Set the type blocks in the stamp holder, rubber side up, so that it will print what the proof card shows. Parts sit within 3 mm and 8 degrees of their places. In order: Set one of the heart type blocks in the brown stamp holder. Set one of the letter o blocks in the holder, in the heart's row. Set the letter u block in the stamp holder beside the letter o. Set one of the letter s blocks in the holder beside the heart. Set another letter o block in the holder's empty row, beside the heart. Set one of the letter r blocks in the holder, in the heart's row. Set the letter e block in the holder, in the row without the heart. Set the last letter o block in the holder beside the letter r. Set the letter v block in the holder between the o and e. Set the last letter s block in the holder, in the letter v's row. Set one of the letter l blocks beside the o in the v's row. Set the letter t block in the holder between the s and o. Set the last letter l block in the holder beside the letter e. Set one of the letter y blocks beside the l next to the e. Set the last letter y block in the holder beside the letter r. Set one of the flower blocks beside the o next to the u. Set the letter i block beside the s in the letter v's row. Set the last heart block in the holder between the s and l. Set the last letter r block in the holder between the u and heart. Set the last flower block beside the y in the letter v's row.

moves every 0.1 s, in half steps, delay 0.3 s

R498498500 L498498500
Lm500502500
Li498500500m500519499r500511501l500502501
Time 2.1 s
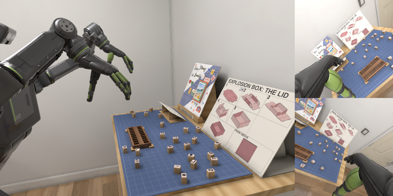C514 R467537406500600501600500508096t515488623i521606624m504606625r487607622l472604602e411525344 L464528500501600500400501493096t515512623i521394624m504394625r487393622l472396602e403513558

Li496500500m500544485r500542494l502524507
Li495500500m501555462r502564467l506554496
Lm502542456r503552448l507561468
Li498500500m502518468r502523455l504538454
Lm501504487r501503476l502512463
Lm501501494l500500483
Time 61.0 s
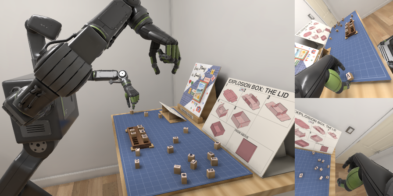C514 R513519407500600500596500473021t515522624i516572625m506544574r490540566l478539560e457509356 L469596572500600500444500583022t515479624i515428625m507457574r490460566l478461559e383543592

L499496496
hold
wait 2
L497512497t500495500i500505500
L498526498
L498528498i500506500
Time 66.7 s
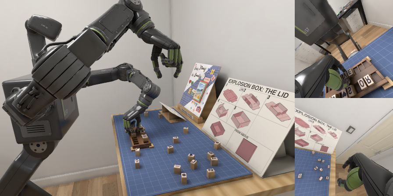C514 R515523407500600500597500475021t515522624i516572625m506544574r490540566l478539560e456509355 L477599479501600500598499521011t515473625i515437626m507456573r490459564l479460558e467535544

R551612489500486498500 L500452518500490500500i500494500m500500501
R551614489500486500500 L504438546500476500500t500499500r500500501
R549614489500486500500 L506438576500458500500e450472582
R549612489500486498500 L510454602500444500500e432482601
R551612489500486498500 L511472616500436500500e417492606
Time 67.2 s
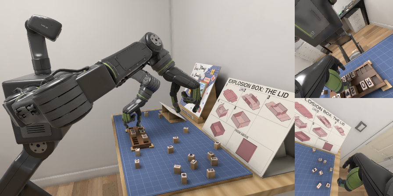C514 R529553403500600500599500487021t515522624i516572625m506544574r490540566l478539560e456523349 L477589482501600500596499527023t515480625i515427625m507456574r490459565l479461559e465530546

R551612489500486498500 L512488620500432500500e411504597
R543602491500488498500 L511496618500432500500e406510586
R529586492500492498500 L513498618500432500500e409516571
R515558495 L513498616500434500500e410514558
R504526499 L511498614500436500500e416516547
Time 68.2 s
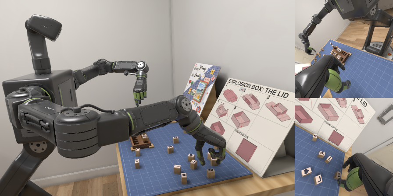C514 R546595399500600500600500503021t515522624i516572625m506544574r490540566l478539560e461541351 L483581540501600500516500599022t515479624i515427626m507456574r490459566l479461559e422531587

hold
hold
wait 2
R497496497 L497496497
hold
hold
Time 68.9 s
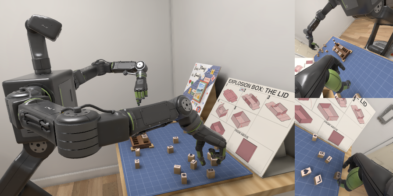C514 R546595399500600500600500503021t515522624i516572625m506544574r490540566l478539560e461541351 L484581543501600500510500599022t515479624i515427626m507456574r490459566l479461559e419531588

hold
R498518498500486500500
R498536498502476500500
R497538497502482500500
R498528498
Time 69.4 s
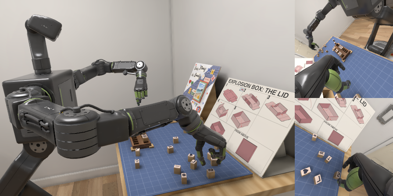C514 R546596399500600500600500507021t515522624i516572625m506544574r490540566l478539560e460542350 L484581542501600500510500599022t515479624i515427626m507456574r490459566l479461559e419531588

R498516498
R498504500500500500500
hold
hold
Rt500506500i499496500
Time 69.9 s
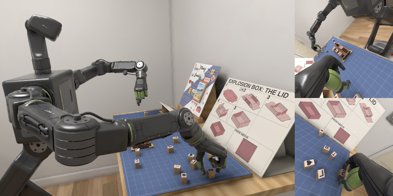C514 R546603399500600501599500515021t515522624i516572625m506544574r490540566l478539560e460545350 L484581542501600500510500599022t515479624i515427626m507456574r490459566l479461559e419531588

Ri499491500
Ri500497500
Rt500504500i500496500
Ri501497499
Rt501513496i502486496m500500498r500501498l501500498
Rt500504499i500497499m500499500r500501500l501500500
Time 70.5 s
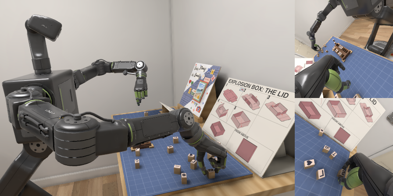C514 R546603399500600501599500515013t515527624i515567625m506544574r490540566l478539560e460545350 L484581542501600500510500599022t515479624i515427626m507456574r490459566l479461559e419531588

Rt501513496i501489497m500500498r500500498l500500498
Rt502522492i503479493m500500497r500500497l500500497
Rt503526490i504475490m500500497
R498494500t503525491m500500497r500500497
R494476501500504500500t503522492i504479492m500500497r500500497l501501498
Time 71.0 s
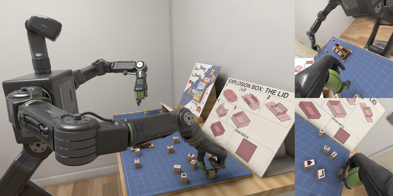C514 R546603399500600501599500515007t515531624i515563624m506543573r490540565l479540558e460545350 L484581542501600500510500599022t515479624i515427626m507456574r490459566l479461559e419531588

R490456508500512500500t502520493i503481493m500500497l501501498
R471444525500536500500t502517495i503484495m500500497r500500497l500501498
R451446546500562500500t501515496i502486496m500500497r500501497l500500498
R439464558500582500500t501513496i502487496m500500497l500500498
R433486566500594500500t501510497i501490497m500500497r500501498l500501498
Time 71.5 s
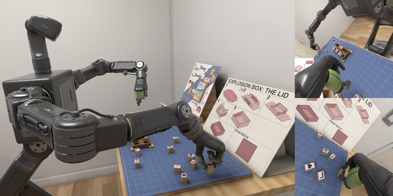C514 R544597400500600501600500507007t515532624i515563624m506544568r490540560l479540554e460543350 L484581542501600500510500599022t515479624i515427626m507456574r490459566l479461559e419531588

R427498569498598500500t501508498i501492498m500501498
R424500572498600500500t501506498i501493498r500501499l500501499e561492603 Le502502500
R422498574498600502500m500501499e553466613
R422496572498600502500r499501499e545448621
R423496570498602502500t501508498i501492498r499501499e530440616
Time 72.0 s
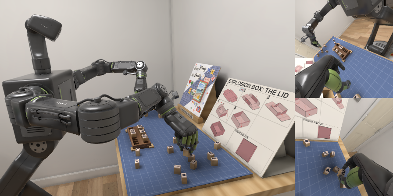C514 R527591417500600501574501433008t515531624i515564625m506544563r490541557l478542551e469540362 L484581542501600500510500599022t515479624i515427626m507456574r490459566l479461559e419531588

R423496570500602500500t501511497i502490497e516436609
R423500568500600502500i502489497e506444601
R423498570500600502500t501512497e497448591
R425498570500602502500i501488496e496472566
R425498570502602502500e500498537
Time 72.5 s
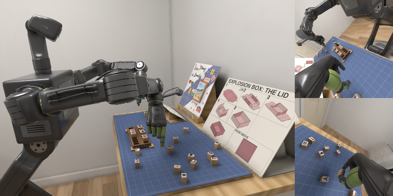C514 R507591436501600500490500401008t515531624i516563625m506545563r490543556l478542551e479527392 L484581543501600500510500599022t515479624i515427626m507456574r490459566l479461559e419532588

R425500568502600502500
R428500565502596502500t501511497i502490497
R444510551502576502500e505522487
R462522533502550502500
R479518517502526502500t501510497
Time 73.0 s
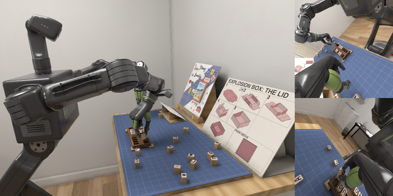C514 R487591454501600499414500449008t515531624i515563625m506545563r490543556l478542551e479521406 L484581542501600500510500599022t515479624i515427626m507456574r490459566l479461559e419532588

hold
Rt501511497
L498498498
Rt501512497i501489497
hold
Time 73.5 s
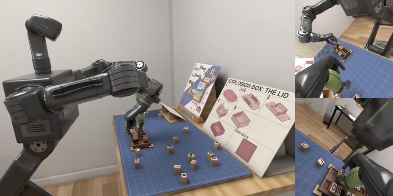C514 R480595460500600500402500479008t515531624i516563625m506545563r490543556l478542551e480524404 L484581542501600500510500599022t515479624i515427626m507456574r490459566l479461559e419532588

R499500496
R499502496t501510498i502489497
Rt501508498i502491497
Rt501507498i501492498
Rt501506498i501493498
Ri501494498m500500501
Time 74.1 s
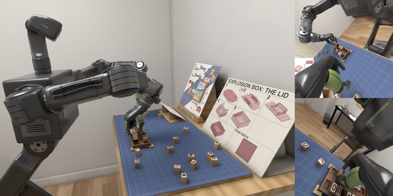C514 R480595460500600500402500478008t515531624i515563625m506545563r490543556l478542551e480525403 L484581543501600500510500599022t515479624i515427626m507456574r490459566l479461559e419532588

R497500497500502500500i501494498r500500501
R499506494500504502500t501509498i501492498
R499512494500506502500t501512497i501488497
R499514496t502514496i502486496r500501499
R500514498t501513496m500500499
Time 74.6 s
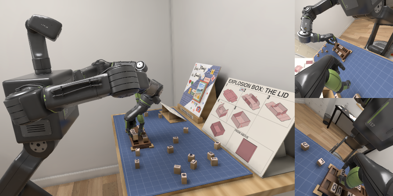C514 R480595460500600500402500479009t515530624i516563625m506545563r490543556l478542551e480525403 L484581543501600500510500599022t515479624i515427626m507456574r490459566l479461559e419532588

R498514498t501511497i502488496
R498512498t501510498i501490497
Rt501509498i501491497
Rt501508498
Rt501507498i501493498
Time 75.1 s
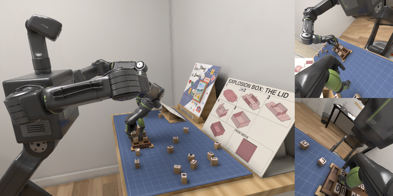C514 R480599460499600500402499482008t515531624i516563625m506545563r490543556l478542551e480527403 L484581543501600500510500599022t515479624i515427626m507456574r490459566l479461559e419532588

Rm500500501
Rt500504499i500496499
R498496498t500501500i500499500m500500499
R498492498t500498500i500502500m500500499
R498486498t500496500i500504500
R501476494500498500500t500491500i500508500m500500502r500499502l500499501
R508466488500496500500m500499507r500498503l501498503
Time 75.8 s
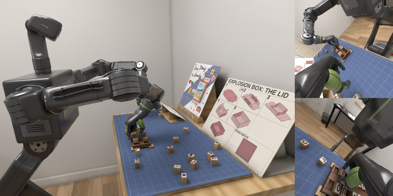C514 R480600460499600500402499482009t515530624i515564625m507545563r490543556l478542551e480528403 L484581543501600500510500599022t515479624i515427626m507456574r490459566l479461559e419532588

R525468474500490500500t500495500m500498508r500498507l501498506
R552482450500480500500m500499507r500500504l501498504
R575492430500472500500m500500505r500499503l500500502
R587498420500468500500m500501504r500500502l500500502
R590498415500464498500
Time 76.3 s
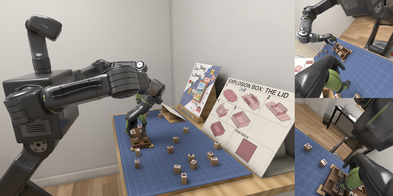C514 R483594457499600500403499478022t515521624i515572625m507543568r490541560l479540554e480525402 L484581543501600500510500599022t515479624i515427626m507456574r490459566l479461559e419532588

R592498414500464498500r500500502
R592500414500464498500r500500502l500500502
R592500414500464498500
R590498415500464498500r500499501
R588498417498464498500r500499501
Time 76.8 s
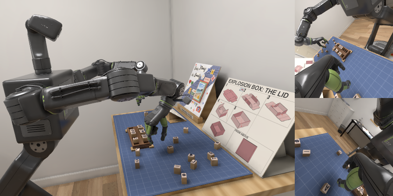C514 R507593437499600501413500450022t515521624i515572625m507544574r490541564l478539558e480527399 L484581542501600500510500599022t515479624i515427626m507456574r490459566l479461559e419532588

R576504428497468497500l501500500
R554512449499478496500
R530512469500486498500
R512506487
hold
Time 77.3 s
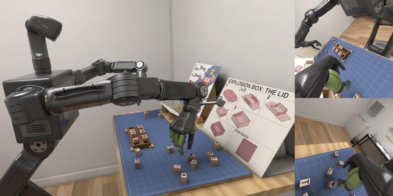C514 R531594415499600500434500425022t515521624i515572625m507544574r490540566l478539559e481532404 L484581542501600500510500599022t515479624i515427626m507456574r490459566l479461559e419532588

R498500498
hold
hold
R498518498
R498536500
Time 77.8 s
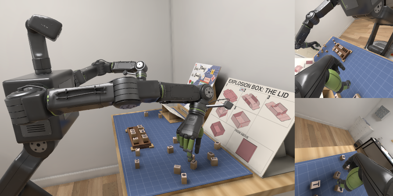C514 R535595412500600500438500421022t515521624i515572625m507544574r490540566l479539559e481535406 L484581543501600500510500599022t515479624i515427626m507456574r490459566l479461559e419532588

R498536500
R498526498
R497514497
hold
hold
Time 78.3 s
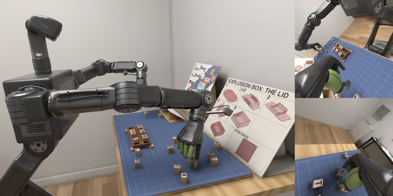C514 R536602412500600500438500421022t515521624i515572625m507544574r490540566l479539559e481539408 L484581543501600500510500599022t515479624i515427626m507456574r490459566l479461559e419532588

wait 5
Rt500505500i500491500
hold
R496498499t500505500i500496500
Rt500504500i500497500
Rt500504500
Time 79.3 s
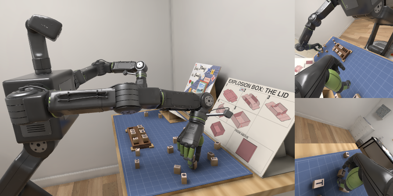C514 R536603412500600500438500421016t515524624i515566625m507544574r490540566l479539559e481540408 L484581543501600500510500599022t515479624i515427626m507456574r490459566l479461559e419532588

Rt500501500i500499500
Rt501507498i501492498m500500499r500500499l500500499
Rt501513496i502487496m500500497r500500497l500500497
R496486499t501514496i502486496
R492468502m500500497r500500497
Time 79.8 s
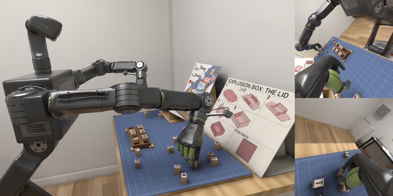C514 R535603412500600500438500421011t515528624i515564625m507544574r490540566l479539559e481540408 L484581543501600500510500599022t515479624i515427626m507456574r490459566l479461559e419532588

R479452515500506498500m500500497r500500497l501501498
R457444538500514498500t501512497i501488496m500500497l501501498
R435454559500522500500t501510498i501490497m500500497r500500497l501501498e495452485
R420476575500528502500t501509498i501492498m500500497r500500497l500500498
R414492582500530502500t501508498i501493498m500500497l500500498
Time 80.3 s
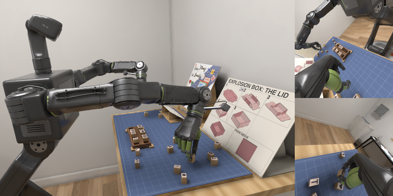C514 R533596415501600500436500423008t515530624i516562625m507544569r490540562l479540556e481535405 L484581542501600500510500599022t515479624i515427626m507456574r490459566l479461559e419532588

R412498587502530502500t501506498i501494498m500500497r500501498l500500498
R412500587502532502500t501504499i501495499l500501499
R412500587502532502500t500503499i500496499r500502500
R412498587500532502500t500506499i501495499m500500501l500500501
R411498587500532502500
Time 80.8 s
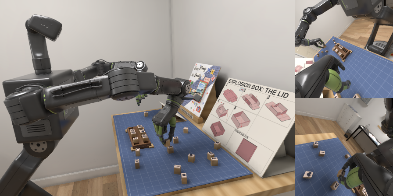C514 R511592436501600500418500442009t515529624i515562625m507544565r490540558l479540552e480527402 L484581543501600500510500599022t515479624i515427626m507456574r490459566l479461559e419532588

R412500587502532502500i501494498e497492525
R414500584502530500500
R428500571502526500500t500504499i500495499
R449502550502518502500m500500501r499500501
R471504527502510502500t501506499i501494499
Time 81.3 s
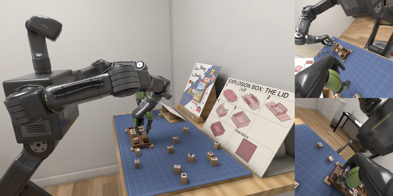C514 R487592460500600500405500469009t515529624i516562625m507544565r490542558l478541553e480525406 L484581543501600500510500599022t515479624i515427626m507456574r490459566l479461559e419532588

Rt501505499
R496500501t501504499i501496499
Rt500503499i500497499m499500502r500500501l501500501
Rt500502499i500498499r500499502l501499502
Rt500502500m500500503l501499502
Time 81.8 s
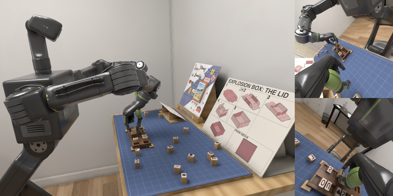C514 R478592469500600500402500479009t515529624i516562626m507544566r490542559l478541553e479524410 L484581542501600500510500599022t515479624i515427626m507456574r490459566l479461559e419532588

R500500498500502500500t500503500i500496499r500499502l500499502
R500512498502502502500t500507499i501493498m500500501r500500501
R500524498503502503500t500509498i501492498m500500498r500501498l500501498
R500526498t500507498i501493498m500500497
R498524498t501506499i501494499
R498520498t501504499i501495499r500500499
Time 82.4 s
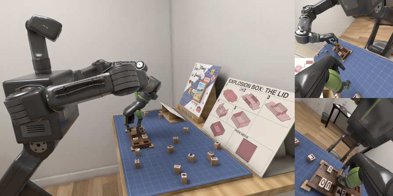C514 R478593469499600501402499480009t515529625i515562625m507544569r490541562l478539556e480526410 L484581543501600500510500599022t515479624i515427626m507456574r490459566l479461559e419532588

R498514498i501496499
R500508498t500503499i500497499m500500501r500500501l501500501
Rt500503499i500498499m500500502l501500502
Rt500502500m500500503r500499502
Rt500503499i500496499r500499502l500499502
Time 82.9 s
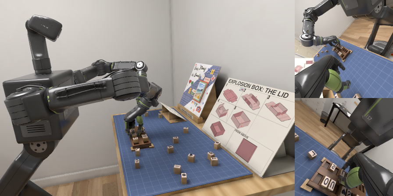C514 R478600469498600501402498481009t515529624i516562625m507544566r490542559l478540554e480530411 L484581543501600500510500599022t515479624i515427626m507456574r490459566l479461559e419532588

R498498498t501506499i501493499r500500501
Rt501507498i501492498m500500498r500501498l500500499
Rt501503499i501496499m500500499r500500499
R498496498t500499500i500501500m500500501l500501500
R498490498t500497500i500503500m500500501r500499501l500500501
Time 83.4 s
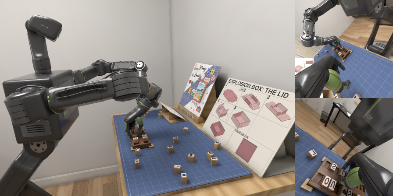C514 R478600469498600501402498481009t515529624i515563625m507544569r490541562l479540556e480530411 L484581543501600500510500599022t515479624i515427626m507456574r490459566l479461559e419532588

R500484498t500496500i500505500
R503474493500496500500t500493500i500508500m500500501r500500502
R510466488500488500500m500500502r500500502l500500502
R529468475500466500500r500500502
R558482455500434500500m499500504r500500502
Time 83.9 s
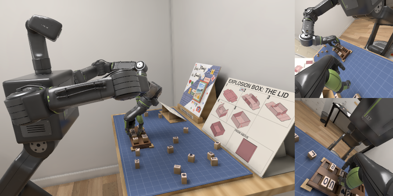C514 R478598469498600501402498480014t515526624i516566625m507544569r490541561l478540556e480529411 L484581543501600500510500599022t515479624i515427626m507456574r490459566l479461559e419532588

R577494440500412500500r500500502l501500501
R586500434500400500500r500500502
R589500431500396498500m500500501l500500501e497484503
R591498429499396496500l500499501e497474484
R591496429499396496500e498474464
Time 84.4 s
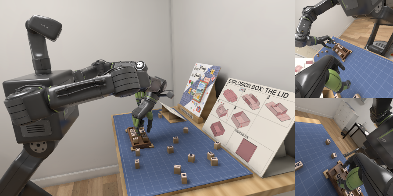C514 R492593459497600501426499433022t515521624i516572626m506544573r490541565l478540558e479527414 L484581543501600500510500599022t515479624i515427626m507456574r490459566l479461559e419532588

R591498429500396498500e496472446
R593498429500396498500
R595498428499394496500
R593498429501394496500
R592498427502394498500
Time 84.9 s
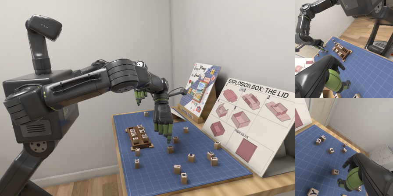C514 R518593441498600500513500401022t515521624i516572626m506543574r490540566l478539559e479521406 L484581542501600500510500599022t515479624i515427626m507456574r490459566l479461559e419532588

R589500429502396498500
R584500433502402498500
R573504441500414498500
R556516455502436498500
R535522472502460498500
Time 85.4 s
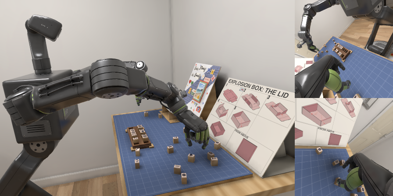C514 R543594423499600501589501454022t515521624i516572626m506543574r490540566l478539559e474519380 L484581542501600500510500599022t515479624i515427626m507456574r490459566l479461559e419532588

R515514486502480498500
hold
hold
hold
hold
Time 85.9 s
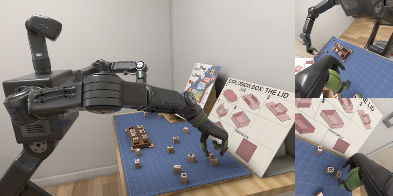C514 R554597415500600501600500495022t515521624i516572626m506544574r490540566l478539559e472525369 L484581542501600500510500599022t515479624i515427626m507456574r490459566l479461559e419532588

R498514498t500505500i499495500
R498528500500500502500
R498530500i499495500
R498520500t500504500i500494500
R498510498
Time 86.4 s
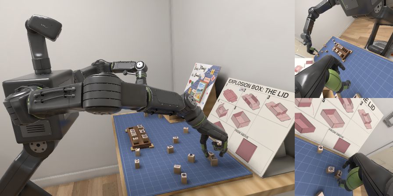C514 R554600415499600501600501495017t515524624i515569626m506543574r490540566l478539559e472527370 L484581542501600500510500599022t515479624i515427626m507456574r490459566l479461559e419532588

R498502498t500504500
Rt500502500i500496499
R498494498t501507498i502491497m500500498r500500499l501500499
R496478501500504500500t501512497i502486496m500500497r500500497l501500497
R490460508500510500500t501511497i502489497m500500497e497472507
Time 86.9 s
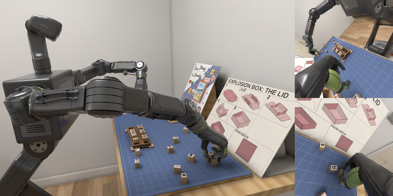C514 R554603415499600501600501495011t515528624i515564626m506544574r490540566l478539559e473529370 L484581542501600500510500599022t515479624i515427626m507456574r490459566l479461559e419532588

R471446529500532500500m500500497r500500497e501456524
R451444549500556500500t501509498i501491498m500500497r500500497l501500498
R435462567500576500500t501507498i501493498m500500497l501501498
R425484580500590500500t501506498i501494498m500500497r500500497l500501498
R422496585498596500500t500504499i500496499m500500497l500500498
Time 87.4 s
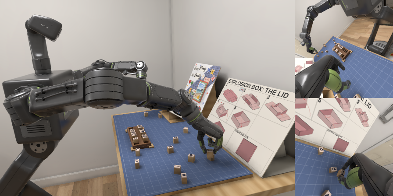C514 R550595419499600501598501478009t515529624i516561625m506544570r490540562l479539556e472523372 L484581542501600500510500599022t515479624i515427626m507456574r490459566l479461559e419532588

R422498583498596500500t500503499i500498499r500501498l500501499
R419500581500596502500t500505499i500496499l500501500
R417500581500596502500m500500501r500501500e507526617
R418500583500596502500t501507499i501493499m500500501e501540606
R418500583500596502500i501493498m500500499r499501499l500500499e500564592
